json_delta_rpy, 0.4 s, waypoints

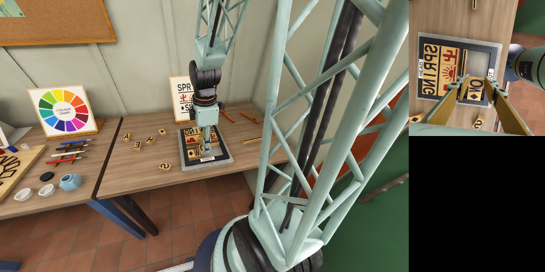R 458 -61 90, 0 0 -100, -96 29 0, 49. Base. Head -29 43. Camera 52 169 584, 64 -36 -68, -49 -87 0

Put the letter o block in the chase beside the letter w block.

{"arm": {"position": {"x": 0.3, "y": -0.2, "z": -4.4}, "rotation": {"roll": 0.1, "pitch": -0.1, "yaw": 0.5}, "grip": 0.23}, "base": {"forward": 0.0, "left": 0.1, "turn_left": 0.0}, "head": {"pan": 0.1, "tilt": 0.0}}
